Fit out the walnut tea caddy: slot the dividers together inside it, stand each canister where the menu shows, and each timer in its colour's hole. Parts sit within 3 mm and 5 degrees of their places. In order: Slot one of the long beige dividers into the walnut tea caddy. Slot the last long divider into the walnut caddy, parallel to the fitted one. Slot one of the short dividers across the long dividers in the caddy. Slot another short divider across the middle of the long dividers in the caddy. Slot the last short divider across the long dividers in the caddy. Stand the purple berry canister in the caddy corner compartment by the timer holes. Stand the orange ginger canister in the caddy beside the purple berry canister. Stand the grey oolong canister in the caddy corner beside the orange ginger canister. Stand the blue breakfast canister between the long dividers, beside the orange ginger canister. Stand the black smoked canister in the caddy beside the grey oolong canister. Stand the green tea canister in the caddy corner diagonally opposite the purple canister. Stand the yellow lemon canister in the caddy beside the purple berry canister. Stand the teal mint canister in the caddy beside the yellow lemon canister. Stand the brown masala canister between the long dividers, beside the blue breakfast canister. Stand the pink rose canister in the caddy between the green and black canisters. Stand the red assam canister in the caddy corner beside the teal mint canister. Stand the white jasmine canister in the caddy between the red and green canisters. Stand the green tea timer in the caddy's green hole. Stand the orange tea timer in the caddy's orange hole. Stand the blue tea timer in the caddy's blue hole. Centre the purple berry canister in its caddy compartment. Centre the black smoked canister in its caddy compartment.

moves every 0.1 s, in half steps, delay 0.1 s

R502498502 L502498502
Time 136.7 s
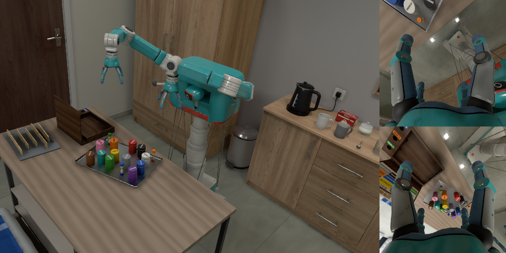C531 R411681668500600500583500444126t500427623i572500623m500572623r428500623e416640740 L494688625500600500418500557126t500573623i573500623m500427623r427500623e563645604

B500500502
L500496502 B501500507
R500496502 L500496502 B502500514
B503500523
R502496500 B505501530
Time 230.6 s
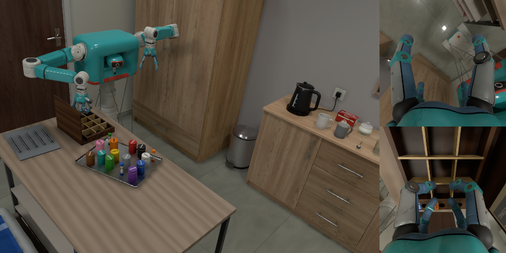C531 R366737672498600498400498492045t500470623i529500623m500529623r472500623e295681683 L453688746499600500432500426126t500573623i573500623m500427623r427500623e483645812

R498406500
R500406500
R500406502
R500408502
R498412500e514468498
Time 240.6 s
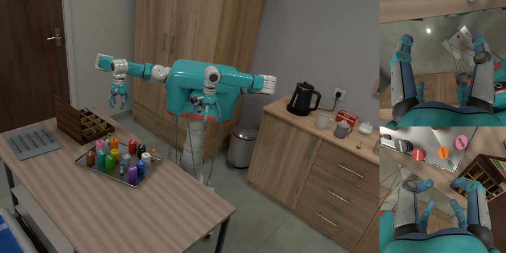C531 R427699627498600501434498575050t500469623i531500623m500531623r468500623e396666688 L538688602500600500401500510126t500573623i573500623m500427623r427500623e609645617

R504496501
L501496506
R498498502
hold
hold
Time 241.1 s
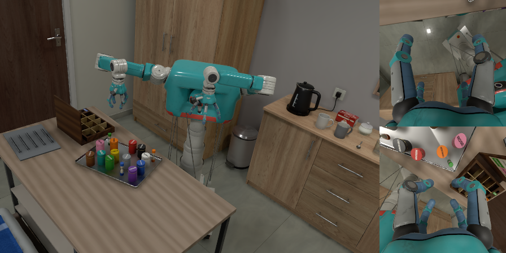C531 R427699627497600501434498575050t500469623i531500623m500531623r468500623e396667688 L539688601500600500401500510126t500573623i573500623m500427623r427500623e609645617

hold
R507502489500494500500t500499500i502500500m500502500r499500500e502502486 B500500500
R514508472500488500500t500498500r498500500e504506471
R520512455500482500500e509514450
R525516446500478498500e513514444
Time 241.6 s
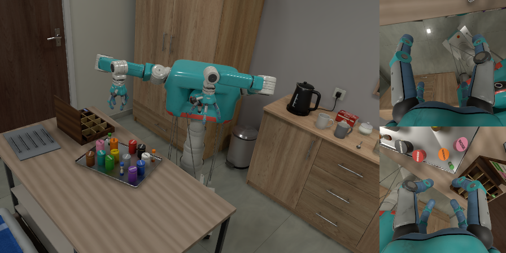C531 R429701622497600501430497571052t500467623i533500623m500533623r467500623e397668681 L539688601500600500401500510126t500573623i573500623m500427623r427500623e609645616

R533522433500472498500e520506435
R538526420498468498500
R541530414498466500500e534520419
R539532414500466500500e538514424
R541532414500466498500
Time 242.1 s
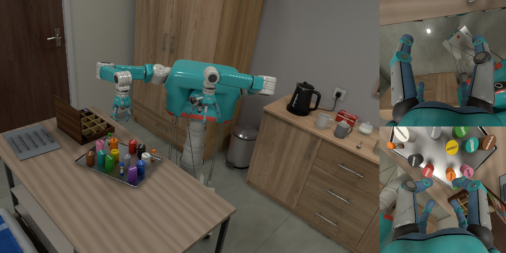C531 R438708602498600500413498549053t500467623i533500623m500533623r467500623e405672661 L539688601500600500401500510126t500573623i573500623m500427623r427500623e609645617

R541534416498466498500
R539538416498466498500
R537540418498466498500
R539544418500466500500
R538546420500468500500
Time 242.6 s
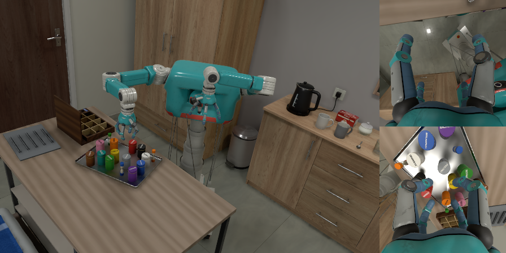C531 R449718579500600500402500519054t500467623i533500623m500533623r467500623e420678642 L539688601500600500401500510126t500573623i573500623m500427623r427500623e609645617

R536550423498468498500
R533556429498470498500
R528558440498476500500
R522554453498484500500
R514540472498492500500
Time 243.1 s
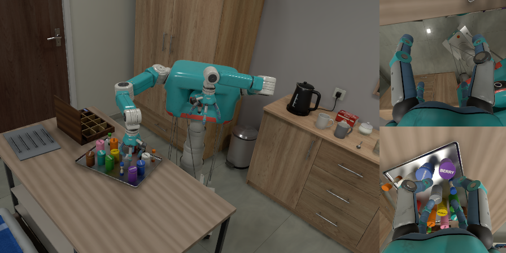C531 R458734560500600500400500493054t500467623i533500623m500533623r467500623e440684630 L539688601500600500401500510126t500573623i573500623m500427623r427500623e609645617

R506524487
R501510496
R502504498
hold
hold
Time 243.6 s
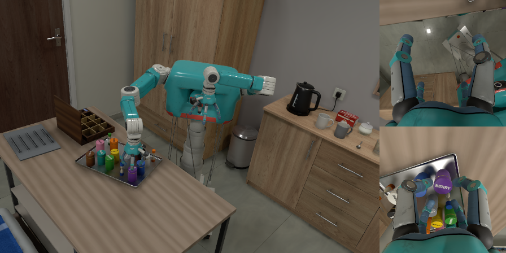C531 R459739557500600499400500491054t500467623i533500623m500533623r467500623e443686628 L539688601500600500401500510126t500573623i573500623m500427623r427500623e609645617

hold
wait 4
R499496504
hold
hold
hold
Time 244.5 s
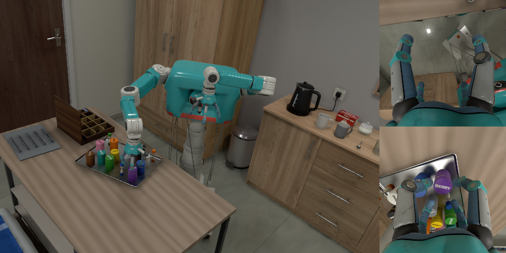C531 R459739557500600499400500491054t500467623i533500623m500533623r467500623e443686628 L539688601500600500401500510126t500573623i573500623m500427623r427500623e609645617

R500506502
R500516502502500498500
R500530502
R502536502t500505500i495500500m500496500r504500500
R501532504t500506500i494500500
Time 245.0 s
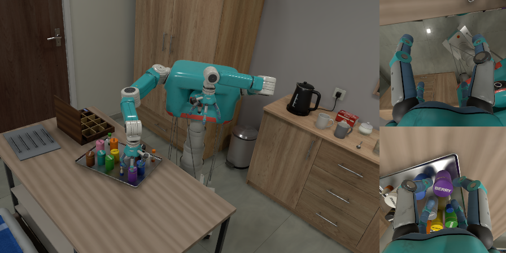C531 R459744557501600500400501491053t500467623i533500623m500533623r467500623e444689628 L539688601500600500401500510126t500573623i573500623m500427623r427500623e609645617

R500518502t500506500m500496500r505500500
R500506502t500506500i494500500m500496500r504500500
Rt500506499i494500499m500496500r504500500
R498498502t500506499i494500499m500496500r504500500
Rt500502499i498500499m500499500r501500500
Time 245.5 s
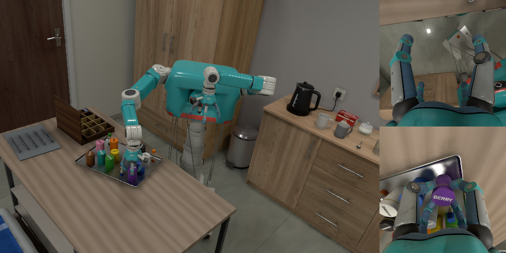C531 R459748557501600500400501491041t500475623i526500624m500529623r472500623e444691628 L539688601500600500401500510126t500573623i573500623m500427623r427500623e609645617

R500496502t500506497i491500496m500491497r508500497
R500486502t500511495i483500493m500484494r516500494
R500470502t500515494i479500491m500479492r520500492
R500442502m500480492
R502420502t500510496i486500495m500486495r513500495
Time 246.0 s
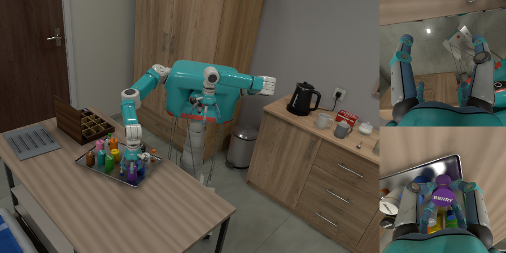C531 R459744557501600500400501491038t500476623i525500623m500527623r474500623e443688628 L539688601500600500401500510126t500573623i573500623m500427623r427500623e609645617

R500410502t500511496i484500494m500484494r514500494
R497410506t500512495i482500493m500482493r517500493
R486420530t500514494i480500491m500480492r519500492
R471436556
R454460579r518500492
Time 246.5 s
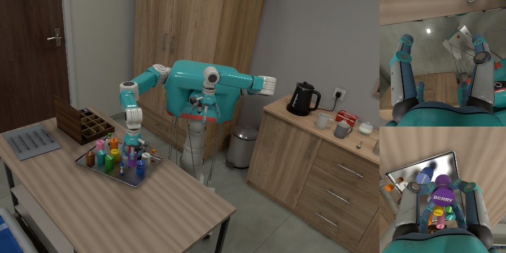C531 R457723561501600500400501491038t500476623i525500623m500527623r474500622e434678632 L539688601500600501401499510126t500573623i573500623m500427623r427500623e609645617

R447478590500500500500
R442490595
R442494595
R440498593
R438496591
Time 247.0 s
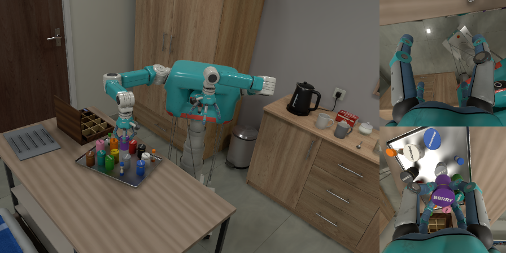C531 R442719584501600499400501491038t500476623i525500623m500527623r474500622e410677653 L539688601500600500401500510126t500573623i573500623m500427623r427500623e609645617

R435496589
R433496588
R431496586
R429496584
R428496582
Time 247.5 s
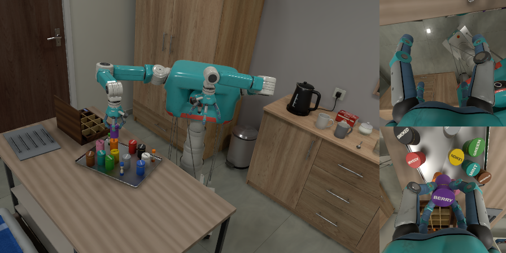C531 R424719608501600500400501491038t500476623i525500623m500527623r474500622e397671679 L539688601500600500401500510126t500573623i573500623m500427623r427500623e609645617

R424496581
R424496577
R421496575
R419496575
R417496574
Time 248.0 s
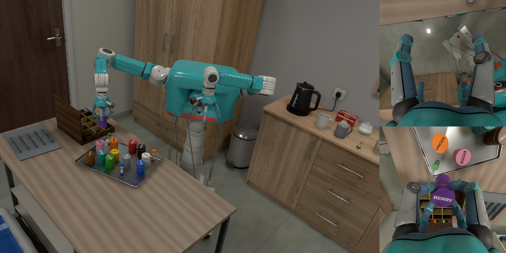C531 R403719628501600500400501491038t500476623i525500623m500527623r474500622e397659703 L539688601500600500401500510126t500573623i573500623m500427623r427500623e609645617

R415496572
R415496570
R414496568
R412496564
R410496563
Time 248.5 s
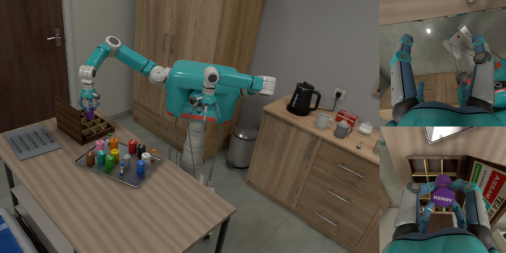C531 R380719647501600500400501491038t500476623i525500623m500527623r474500622e402649715 L539688602500600500401500510126t500573623i573500623m500427623r427500623e609645617

R409498561
R409504559
R410510554
R427526544
R448540531
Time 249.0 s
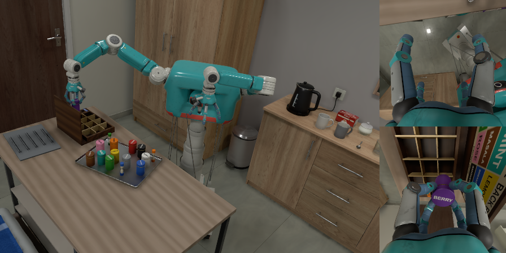C531 R356721662501600500400501492038t500476623i525500623m500527623r474500622e401650715 L539688602500600500401500510126t500573623i573500623m500427623r427500623e609645617

R472538516
R491528505
R500514502
R502506502
hold
